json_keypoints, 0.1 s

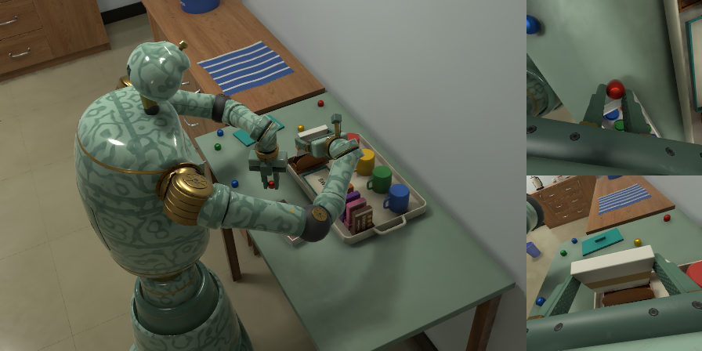R 557 45 945, -2 94 -35, 100 0 -7, 98. L 378 -4 867, 0 0 -100, 82 -58 0, 23. Base. Camera -92 -1236 2110, 25 69 -67, 90 -42 -10
{"right": {"points": [559.5, -67.8, 986.8, 497.5, 44.6, 949.0, 615.7, 44.6, 940.7]}, "left": {"points": [378.4, -3.8, 986.9, 395.6, -16.3, 866.9, 360.8, 8.5, 866.9]}, "base": [0.0, 0.0, 0.000]}

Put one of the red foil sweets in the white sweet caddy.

{"right": {"points": [559.6, -51.0, 995.8, 498.0, 55.4, 944.4, 613.9, 55.5, 936.9]}, "left": {"points": [378.3, -3.7, 986.9, 394.6, -15.5, 866.9, 361.7, 7.9, 866.9]}}
